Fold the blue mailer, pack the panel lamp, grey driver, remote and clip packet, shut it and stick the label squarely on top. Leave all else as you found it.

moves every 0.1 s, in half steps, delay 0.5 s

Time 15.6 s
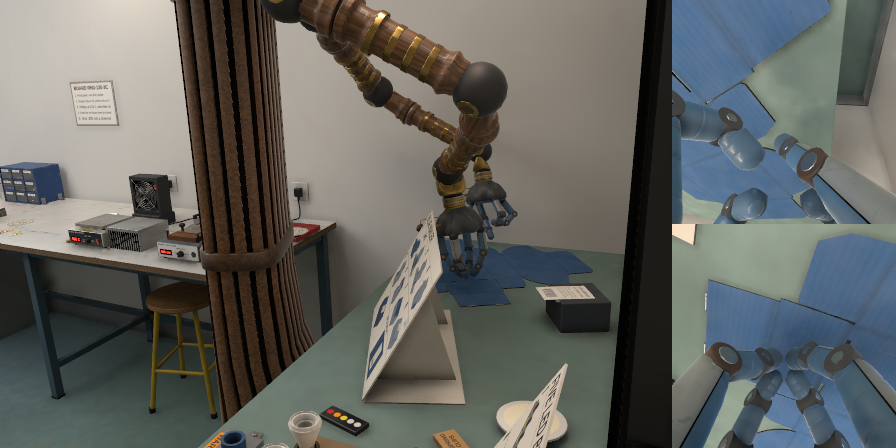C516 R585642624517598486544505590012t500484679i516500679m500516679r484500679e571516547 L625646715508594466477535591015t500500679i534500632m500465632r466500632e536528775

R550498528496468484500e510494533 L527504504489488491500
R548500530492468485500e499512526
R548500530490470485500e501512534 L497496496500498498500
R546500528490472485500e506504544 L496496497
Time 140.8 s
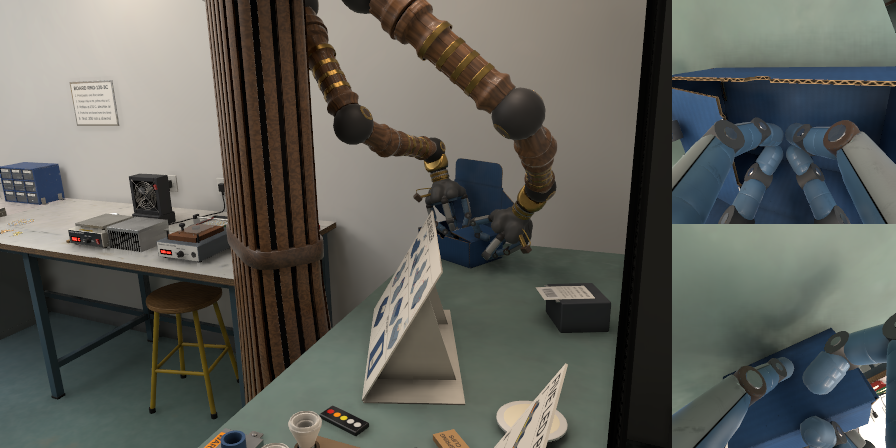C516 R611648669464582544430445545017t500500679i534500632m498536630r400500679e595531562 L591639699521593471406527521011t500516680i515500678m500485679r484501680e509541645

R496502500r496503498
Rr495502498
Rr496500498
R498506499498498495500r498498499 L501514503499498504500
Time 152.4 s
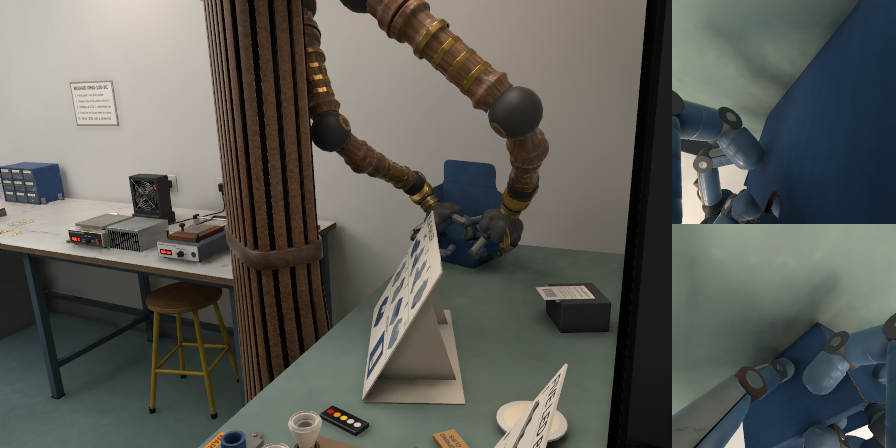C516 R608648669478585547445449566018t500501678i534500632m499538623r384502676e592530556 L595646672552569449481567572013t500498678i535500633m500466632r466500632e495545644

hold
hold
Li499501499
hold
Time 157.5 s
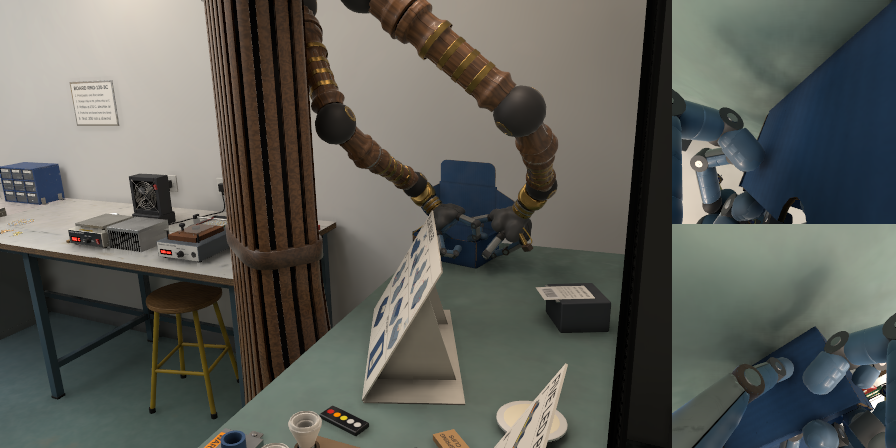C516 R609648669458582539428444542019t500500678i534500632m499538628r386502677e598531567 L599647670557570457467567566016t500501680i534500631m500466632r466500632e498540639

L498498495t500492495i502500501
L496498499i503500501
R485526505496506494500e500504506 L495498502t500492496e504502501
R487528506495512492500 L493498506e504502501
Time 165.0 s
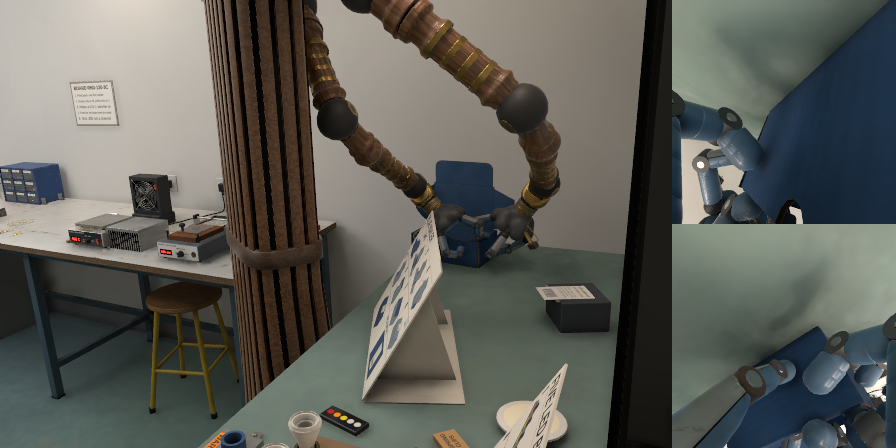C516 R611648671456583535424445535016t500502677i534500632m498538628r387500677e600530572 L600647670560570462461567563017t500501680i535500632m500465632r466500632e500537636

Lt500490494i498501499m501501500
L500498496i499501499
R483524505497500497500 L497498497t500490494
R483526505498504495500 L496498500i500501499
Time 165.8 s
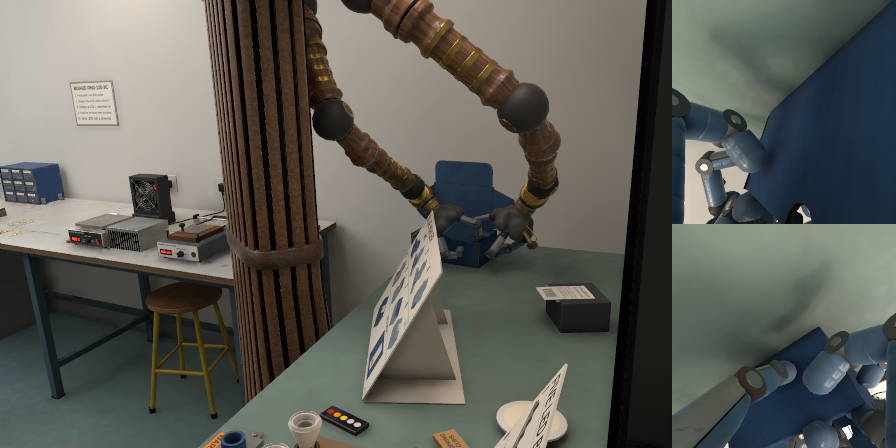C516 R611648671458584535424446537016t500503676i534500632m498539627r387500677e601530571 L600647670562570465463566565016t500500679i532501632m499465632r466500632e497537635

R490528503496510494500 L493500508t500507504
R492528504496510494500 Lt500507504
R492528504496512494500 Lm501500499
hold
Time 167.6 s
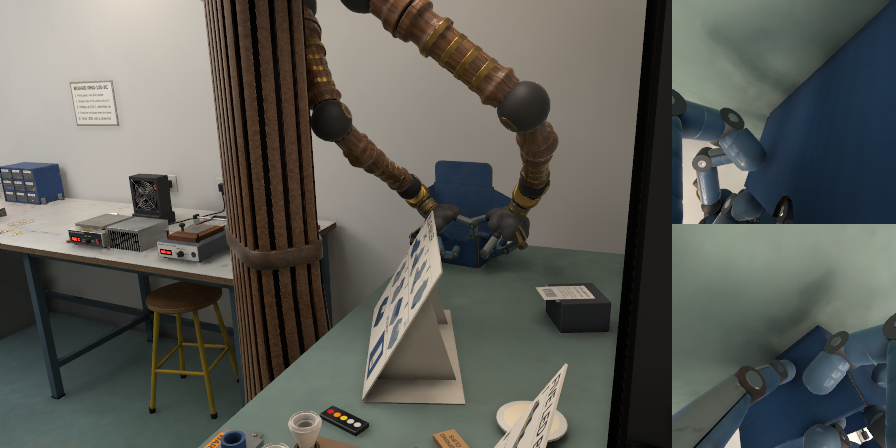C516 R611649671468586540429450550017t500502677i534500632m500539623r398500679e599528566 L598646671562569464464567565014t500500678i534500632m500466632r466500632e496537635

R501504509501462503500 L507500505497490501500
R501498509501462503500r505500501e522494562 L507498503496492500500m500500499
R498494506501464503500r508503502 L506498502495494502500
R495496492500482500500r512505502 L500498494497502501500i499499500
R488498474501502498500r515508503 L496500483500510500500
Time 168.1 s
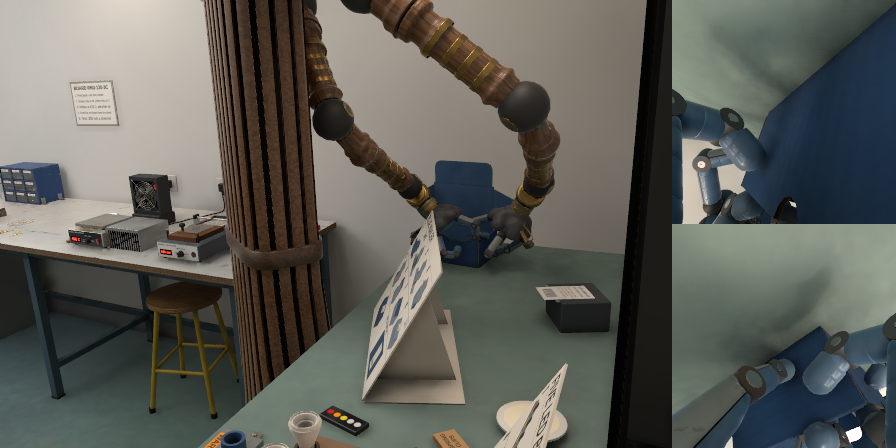C516 R611648671462585536425449542017t500502677i534500632m499538625r398500678e601529569 L598647671563570465461567564014t500500678i534500632m500466632r466500632e497537635

R484500464501512498500r517511504 L492500480502516501500e501508509
R483500464500514500500r517512503 L492498480500518500500i497500500e503510510
R485502467500512500500r517511503 L494500483500518500500
R486502469500512500500r517509503 L496500483500516500500i495501499
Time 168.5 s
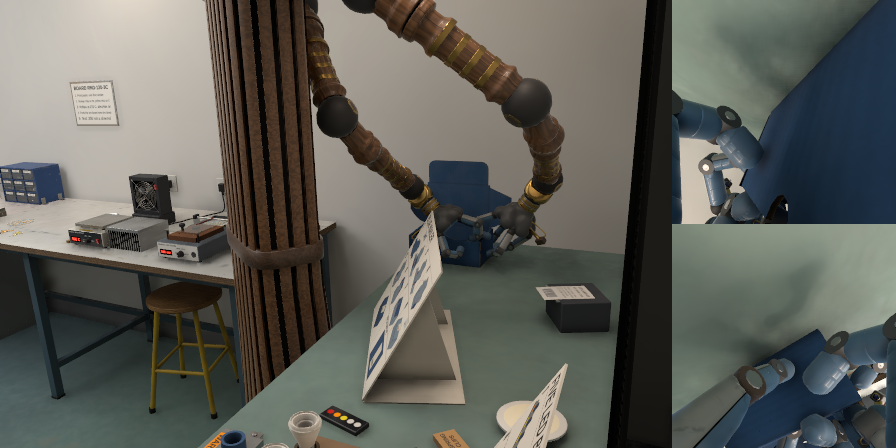C516 R612647672450583525419445519014t500501678i534500632m499535631r396497678e605528581 L600647671563570466456568559015t500500679i536500632m500465632r466500632e499535634

R484500468500512500500r517506503 L497500486500516500500
R482500468500512500500r517503503e484496458 L495500483498518499500i494501498
R482502468500512500500r505496501 L496500483498518499500
R482502468500512500500r507494502 L496500483500518500500i494502498
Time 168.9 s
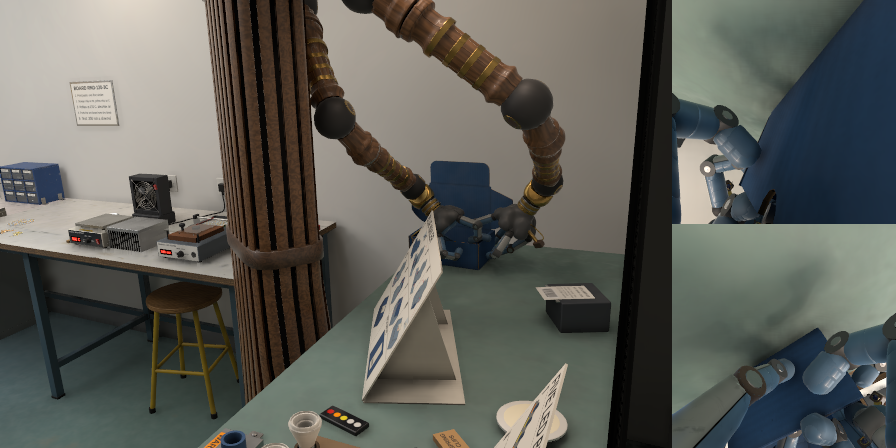C516 R611647667453583530421446527014t500501678i534500632m500535631r397501678e602528572 L598647666560570461462568563015t500500679i537499633m500465632r466500632e498536634

R481502470500512500500r510496503 L495500485500518500500t500501501i494502498e505512515
R483500470501512498500r516500504 L496500483500518500500
R483500472501512498500r517505504 L495500485500518500500i495501498
R483502472501512498500r517511504 L495500485500518500500
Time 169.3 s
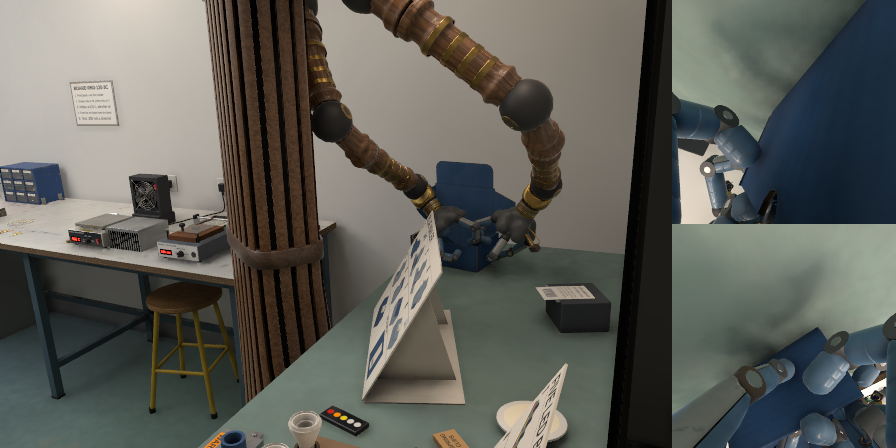C516 R609647660458583535425446538014t500501678i534500632m500535631r397501678e599527562 L597647661554570453471568567015t500500679i537499633m500465632r466500632e495538636

R481502472498512499500r517512504 L495500485498518499500
R480500473498512499500r517512504 L495500483498518499500
R479500475501512498500 L495500485500518500500t500501500
R477500475501512498500r509501502e476494466 L495498485500518500500e509510516
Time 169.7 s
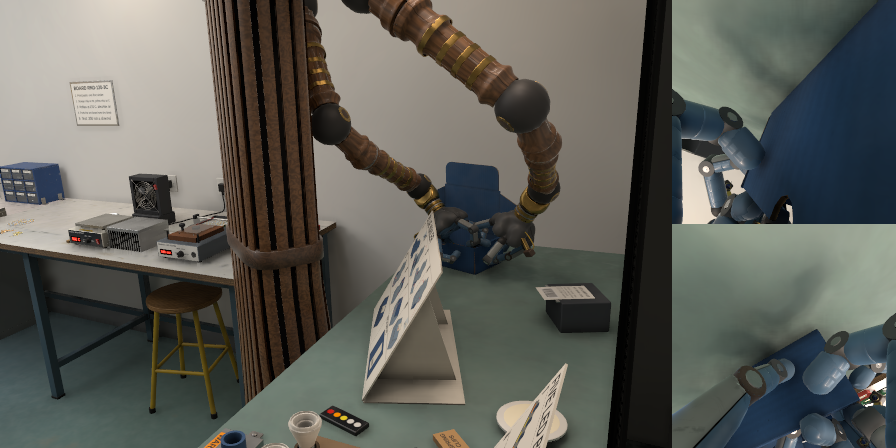C516 R607647654461583540429446545014t500501678i534500632m499535631r395495678e594527552 L595647657549570448478568570015t500500679i535500632m500465632r466500632e494540637

R477500475500512500500r511501502 L497498486498518499500e513510516
R477500476500512500500r512501503 L497500486500518500500i496500498
R478500479501512498500r516505504 L495500485500518500500t500499500
R479500477501512498500r517508504 L495498485500518500500
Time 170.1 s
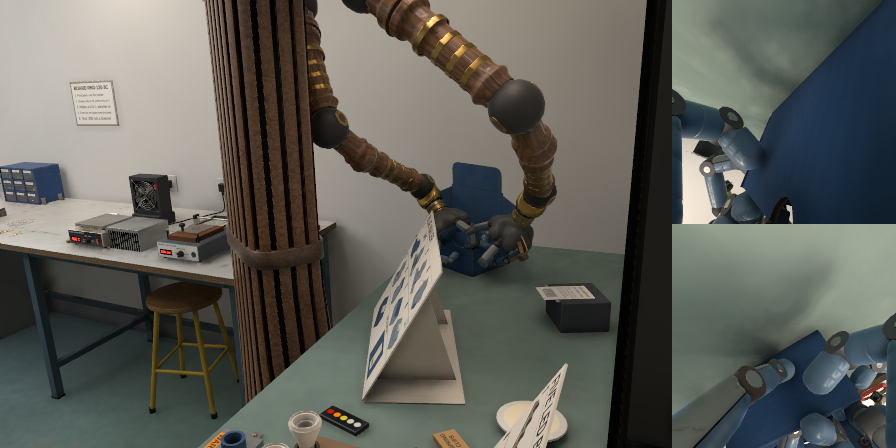C516 R605647648467583544436446555014t500501678i534500632m500535632r396500678e588526544 L593647652541570442488568573015t500500679i535500632m500465632r466500632e493542640

R480500480500512500500r517510504 L497498486499518502500
R480502480498512499500r517512504 L497498486497518501500
R477502481498512499500r517512504 L496498488498518499500t500501500
R477502481501510498500 L496498488500518500500i496500499
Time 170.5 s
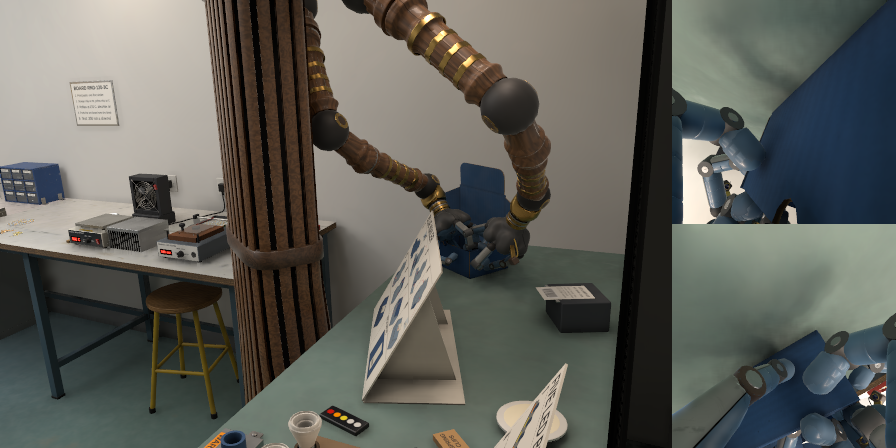C516 R602647642473583548444446562014t500501678i534500632m500535632r394497677e583525536 L592647648534570437497567574016t500501679i534500632m500465632r466500632e493544642

R477500483501510498500 L495498485500518500500e515508516
R478500483500510500500 L496498488500518500500
R482500491500504500500 L499498491
Rr509496502 Lt500499499
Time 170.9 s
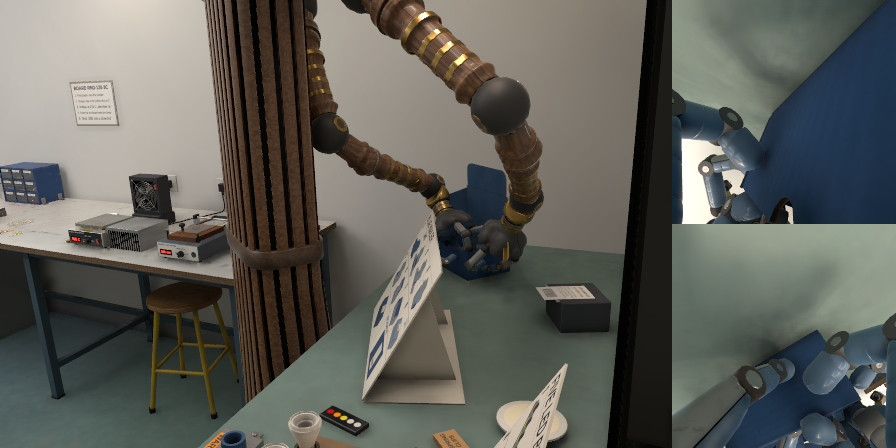C516 R600647637479583551452446569014t500501678i534500632m500535632r395500678e576524530 L590647645526570433505568573015t500500679i535500632m500465632r466500632e493547645

Rr511494502
Rr513494503
Rr517500504 Lt500499500
Rr517505504 Lt500498499
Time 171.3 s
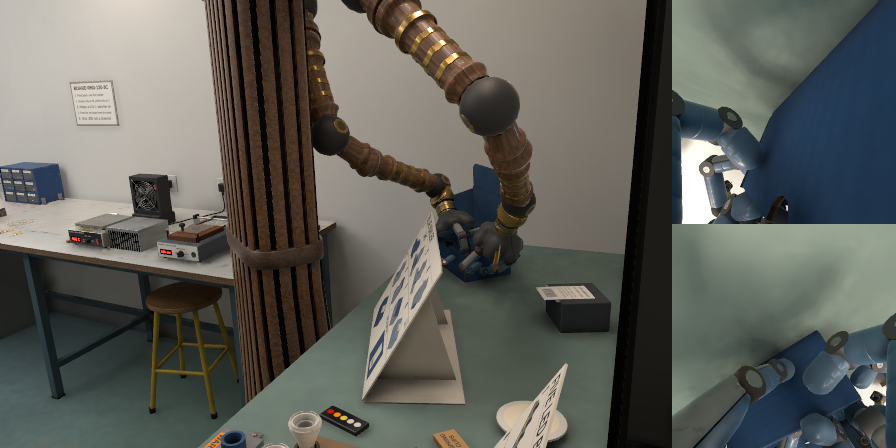C516 R598647633485583553460446574014t500501678i534500632m500535632r395502678e570523525 L588647642518570431514568572016t500501679i535500632m500465632r466500632e494548648

R498504506r517511504 L500498500499500497500t500499500
R500508511499494497500r517512504 L499498502499496497500
R503510514499490497500r517512504 L499498504499492497500m499501501
R504512512r517512503 L497498503501492496500i497500499
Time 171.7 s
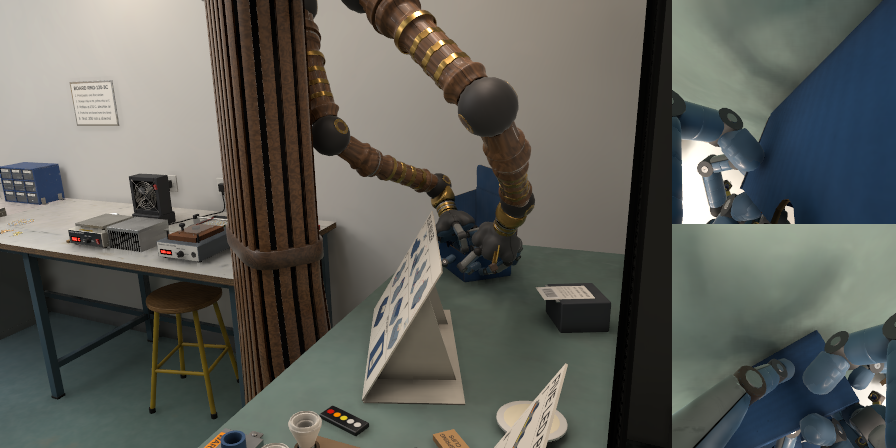C516 R597647634485583554460445573014t500501678i534500632m499535631r394494677e569524524 L588647642518570431514568572015t500500678i534500632m500465632r466500632e494549648

R503514510493504497500 L497498501501494496500
R498516506489518494500r502498500 L497498501501494498500m501500500
R496516505489526494500r502493500 L497498503501492498500i499500499
R497516503489530496500r502488499 L494498504500492496500i500500499
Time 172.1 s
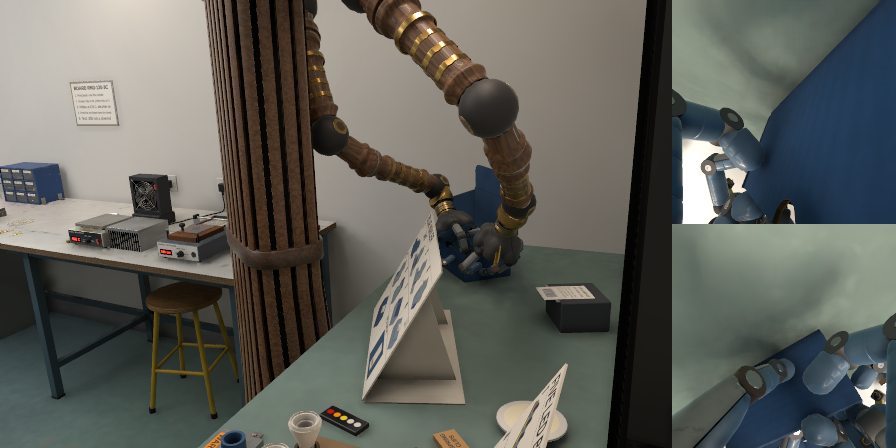C516 R598648635484583554459445572014t500501678i534500632m501535630r397499678e570524525 L588647642521569431513568572015t500500679i534500632m500465632r466500632e493548648

R500516504491522497500r502491499e470524502 Li502500500
R503516503r499500500
Rr498505500 L499500502500500500500i502500501
Rr499506501
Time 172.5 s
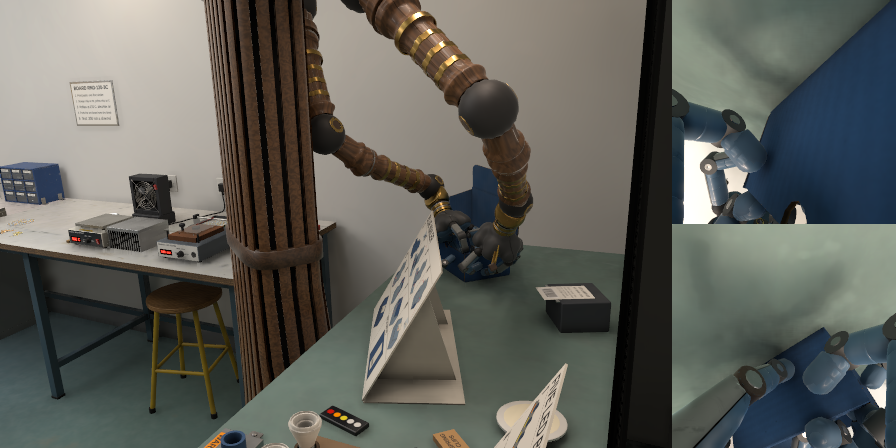C516 R599648636489584553463448577015t500501678i534500632m503536626r399504679e570525526 L588647643526569433510567574015t500501679i532500632m499466632r466500632e491547646

Lt500501500
Lm501500500
R497500501500500500500r500501500
hold
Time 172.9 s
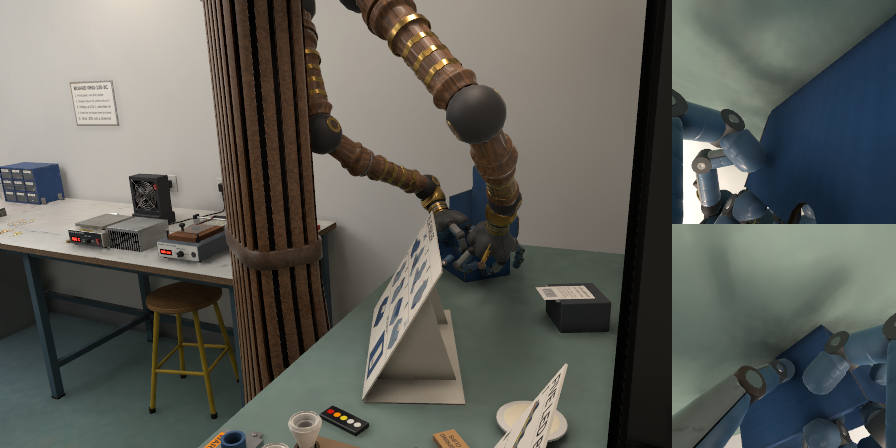C516 R598648636497585552472449582014t500501678i534500632m502535625r401495678e564527524 L588646643530569434509567574014t500500679i533500631m499466632r466500632e489547644

hold
Lm501500500
hold
R501506503497496501500
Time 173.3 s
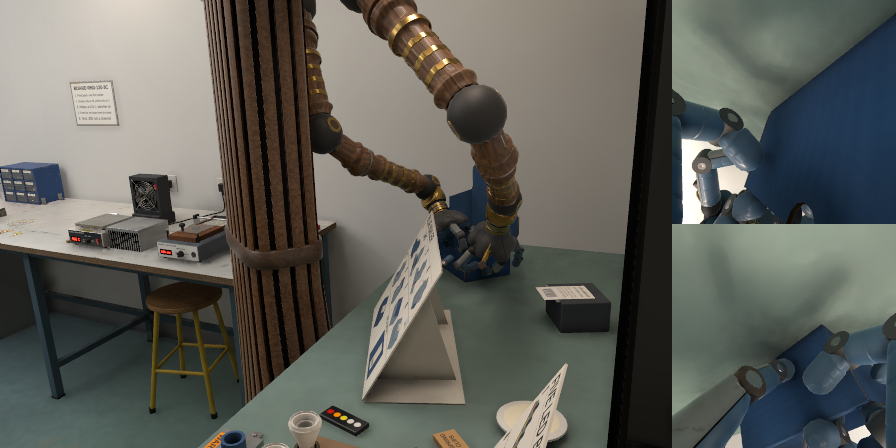C516 R599648636497585552472449581014t500501678i534500632m502535626r401500679e564527524 L588646643530569434509567574015t500500678i534500632m500466632r466500632e489547644

R505516504497484501500 L498498499500504500500
R507522505496482500500e533504525 L498498499499506502500
R504520501492502499500e478530513 L497498501500500500500t500499500m501500500
R502518501490520498500 L495498502501494496500
R500518500492518497500
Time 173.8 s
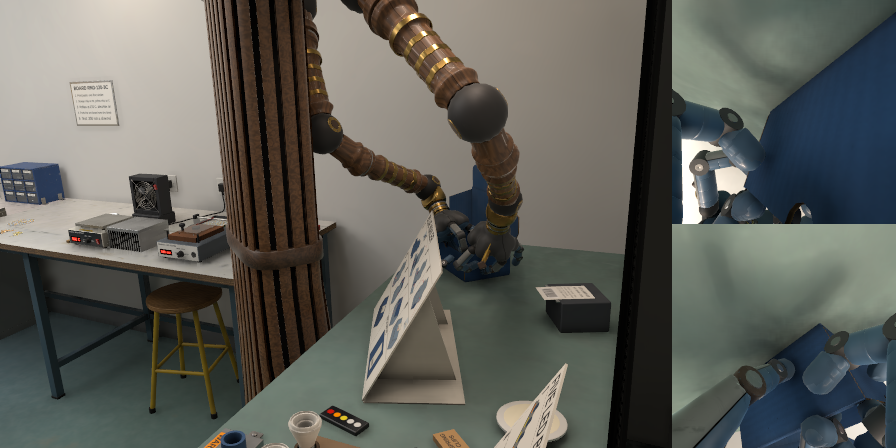C516 R598647636496585553472448581013t500501678i534500632m501534628r400500679e564526523 L588646643529569434509567574016t500500679i534500632m500465632r466500632e489547644

R502518501
hold
hold
L496506511
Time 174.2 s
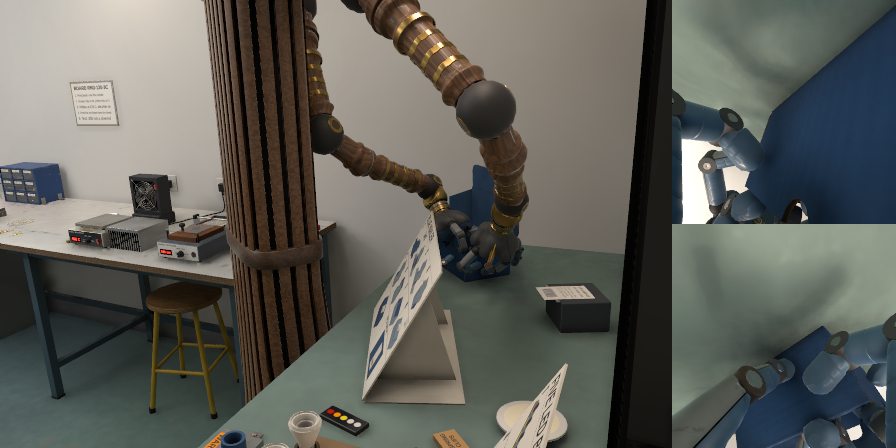C516 R599648636492585552467448579015t500501678i534500632m502536626r400500679e567526525 L588646643528569433510567574016t500500679i534500632m500465632r466500632e490547645

L491512524499498502500m500501501
L486516537501494509500
L484516548505490515500e510500502
L488512545511488517500m503502500e510492491
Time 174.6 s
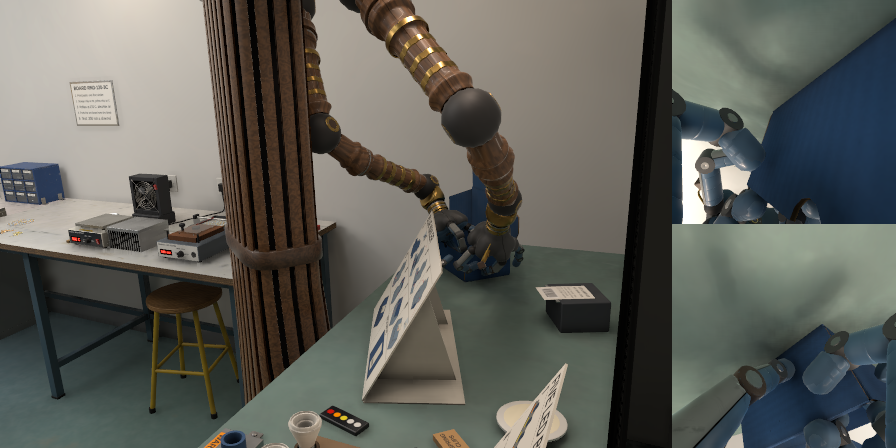C516 R599648636497585552473449582015t500501678i534500632m502536625r400500679e562528524 L587646643530569434509567574015t500500679i534500632m500465632r466500632e489546644

R502516501 L489510534516488519500m503502499e504488484
R505508498494500500500 L492510522519488518500m503502499e501486481
R510496491 L494512517520488516500e499484480
R514488484494498500500 L495516513520490514500m502502499e500486483
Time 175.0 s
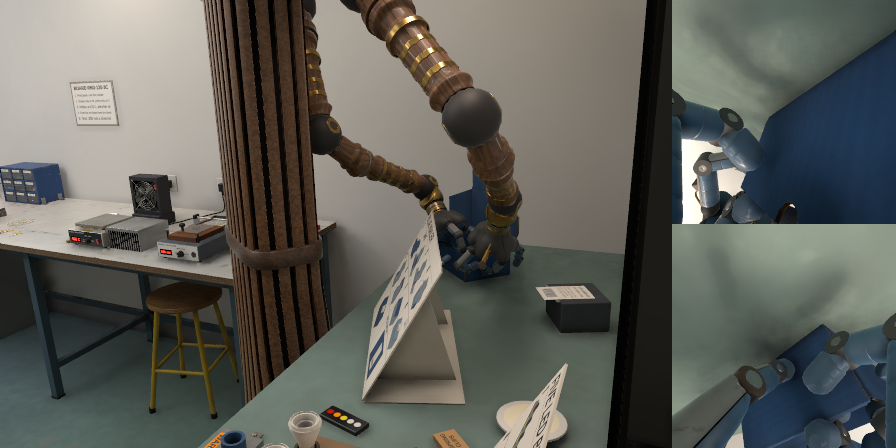C516 R599648636497585552473449582015t500501678i534500632m502536625r400500679e562528524 L586647646529570434507567574016t500500679i534500632m498464632r466500632e489547646

R514482473 L495516507517492511500m501501499e500488487
R517476453498496499500 L496510505511496504500t500504502e498492493
R521472433498494499500 Lm499500499
R522468429500494500500 Lt500509505m499499500
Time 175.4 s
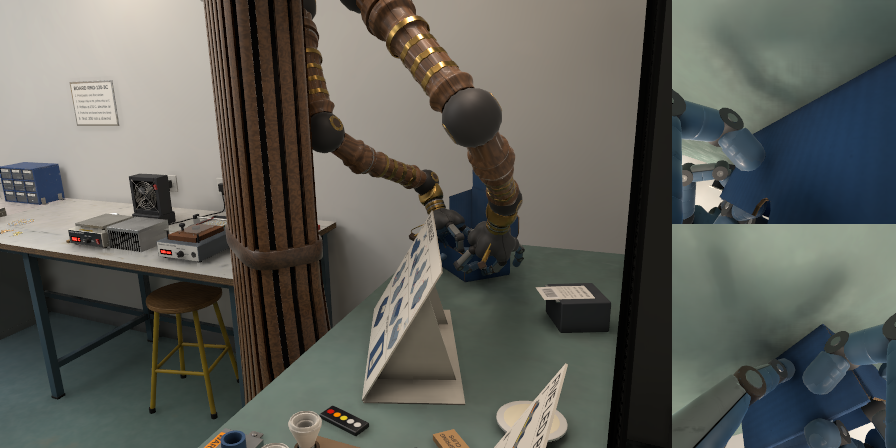C516 R599648636497586552473450582015t500501678i534500632m502536627r400500679e562528524 L584651655524580445489558581015t500500679i534500632m500465633r466500632e491545643

R521466437500496500500 Lt500511506m499499500
R513476464500496500500 Lt500512507
Lt500512507
R497498501 Lt500513507
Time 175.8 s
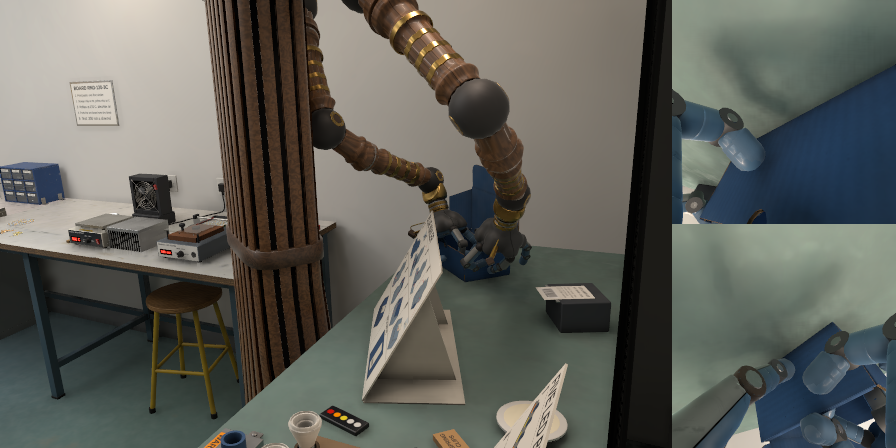C516 R603644629496587549471452583014t500501678i534500632m500535632r400500679e565522520 L584654657520588456480548586006t500493674i534500632m502467632r466500632e491543640

Lt500516508
Lt500517509
Lt500515508
R498500499 Lt500516509
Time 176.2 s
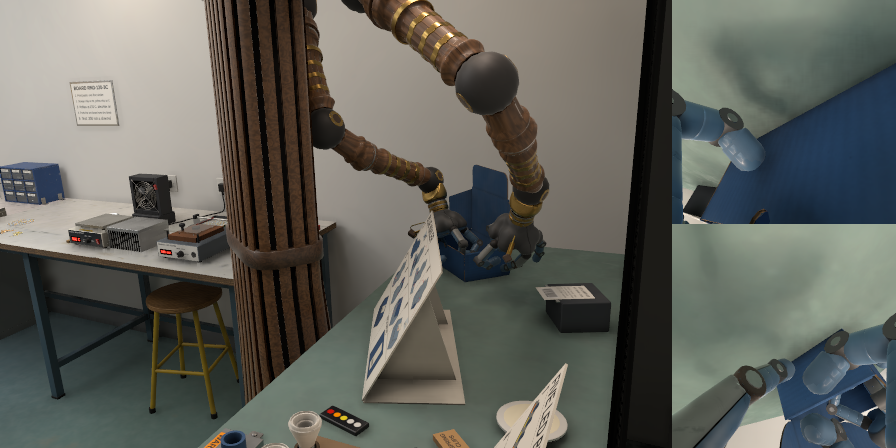C516 R607638616494587549468452582014t500501678i534500632m500535632r400500679e566512514 L584653657521588457480547586008t500494675i534500632m500466632r466500632e490543640

Lt500518509
Lt500519510
Lt500520510
Lt500522510
Lt500521510
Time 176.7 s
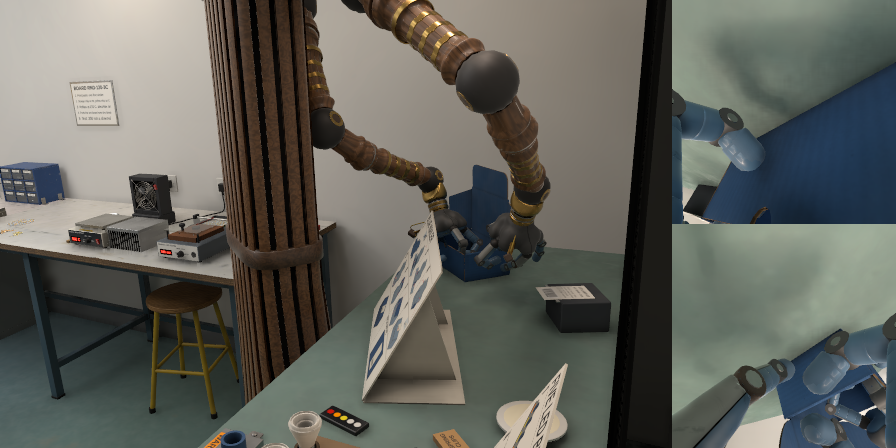C516 R607638616494587549468452581014t500501678i534500632m500535632r400500679e566512514 L584653657521588456480547586009t500495675i534500632m500466632r466500632e490543640

R505494498502498505500t500499501r542500488e499504502 Lt500522510
R519486494510492512500r565500456e495514507 L496510505502500501500t500523511
R531476492519486518500t500499501r555500457e493526512 L496510505t500524511
R540468496524486522500e502534524 Lt500525511
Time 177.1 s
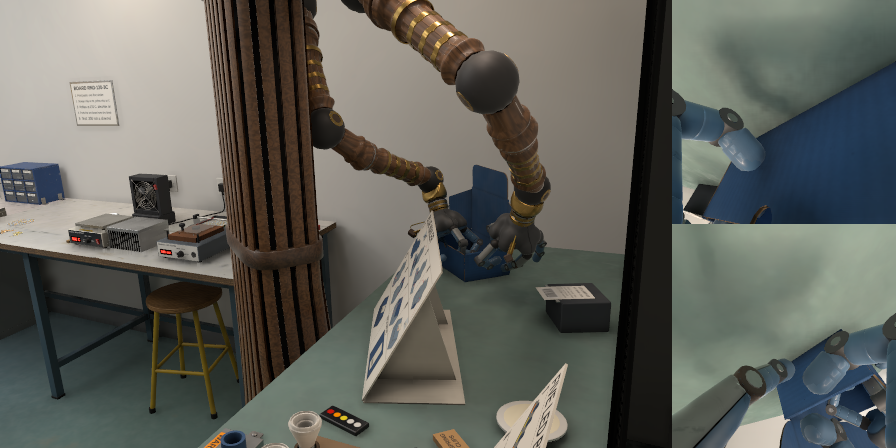C516 R607638616494587549468452581014t500501678i534500632m500535632r400500679e566512514 L584653657521588456480548586009t500495676i534500632m500466632r466500632e490543640

R548458503526490522500e514532531 Lt500526512
R556446516525498518500r501500494 Lt500527512
R561440531521504512500r501500496
R565448548516506508500e536516535
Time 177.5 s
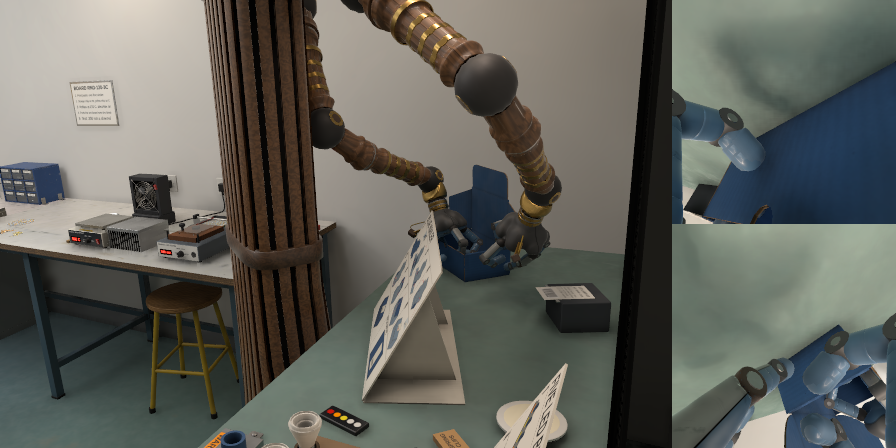C516 R610636615487584553468446578015t500500678i534500632m500535632r454500655e566513515 L584653657521588456480548586010t500495676i534500632m500466632r466500632e491543640

R559462565512506507500e546514543 Lt500528512
R532480574507502503500e539514540 Lt500529512
R503492572 Lt500530512
R475496555
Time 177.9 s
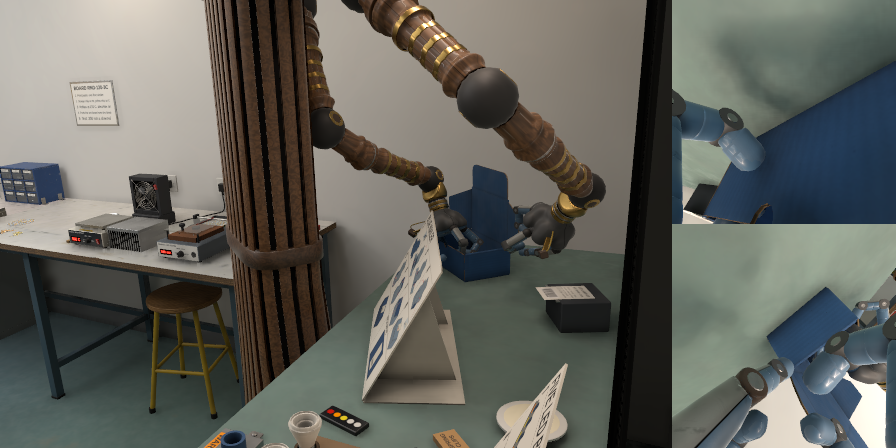C516 R621626617473569567473428564015t500500679i534500632m500535632r465500634e568519520 L584653657521587456480548586010t500496677i534500632m500466632r466500632e491543640

R457496529500504500500 Lt500531513
R446496501500508500500e458502469 Lt500529512
R444500485501514498500e441498457 Lt500528512
R446504484500524500500e428500454
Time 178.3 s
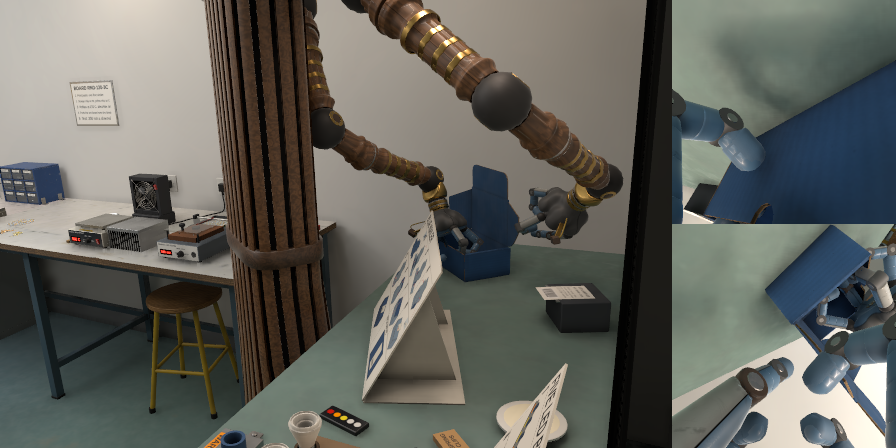C516 R631619629472563572478422559015t500500679i534500632m500535632r466500632e576522528 L584653657521587456480548586010t500496677i534500632m500466632r466500632e491543640

R450506492500532500500e425500455 Lt500529513
R451506499500536500500e434490459
R451508505500536500500e445488465 Lt500529513
R449508515500530500500e456492475
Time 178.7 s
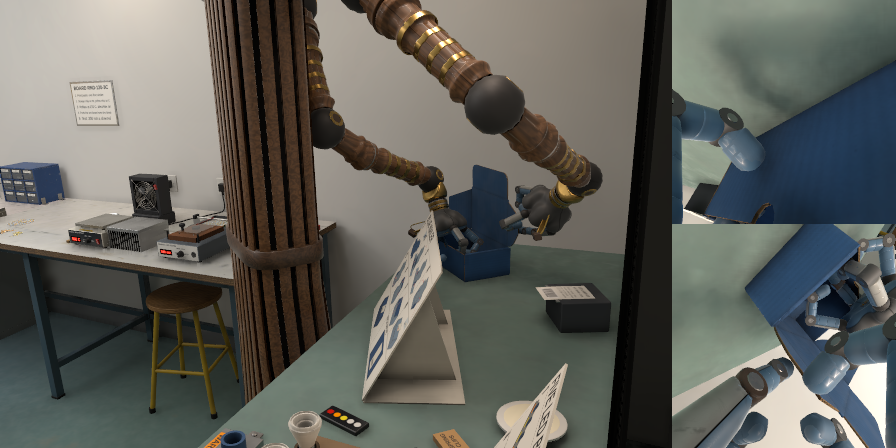C516 R623618635475563573480422560015t500500679i534500632m500535632r466500632e573523526 L584653657521587456480548586012t500498676i534500632m500466632r466500632e490543640

R451506529502524501500t500499500e478494485
R463496542e511490498 Lt500530512
R476488553e539490510
R495482558e541498517 Lt500530512
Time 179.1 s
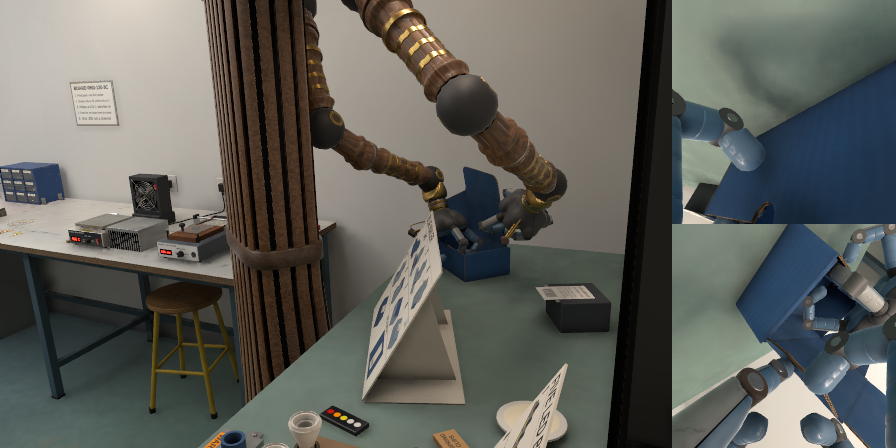C516 R613620634494563577495422563015t500501679i534500632m500535632r466500632e558521516 L584652657521587456480548585012t500498677i534500632m500466632r466500632e491543640

R509482550e532506518 Lt500528512
R508488531e515506510 Lt500529513
R500494511e501502503
Re494502500 Lt500529512
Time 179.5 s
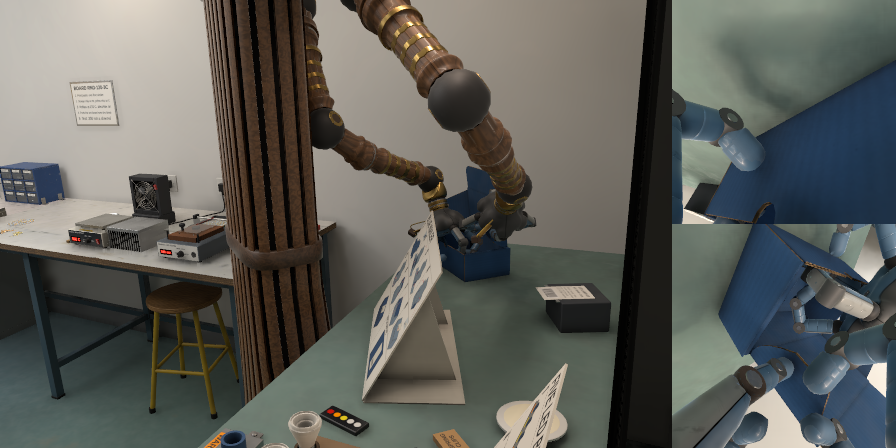C516 R605620641505562578504422562016t500499679i534500632m500535632r466500632e554519513 L584652657521587456480548585012t500498677i534500632m500466632r466500632e491543640

Rt500502499 Lt500531512
hold
R500500494t500503499 Lt500532513
R504502467 Lt500533514
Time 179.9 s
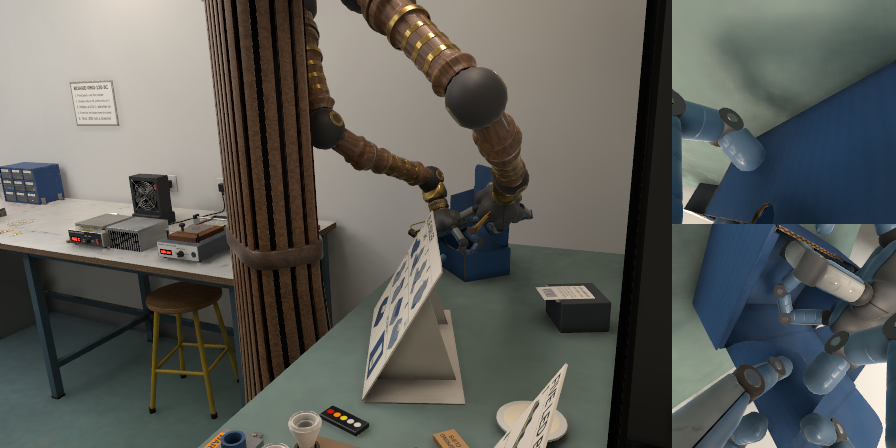C516 R606618649504563578504422562017t500498679i534500632m500535632r466500632e562519516 L584653657521587456480548585011t500497677i534500632m500466632r466500632e491543640

R512502445
R527502440500496500500 Lt500531513
R531500439496490500500 Lt500526511
R513498430487488500500t500499500e512462479
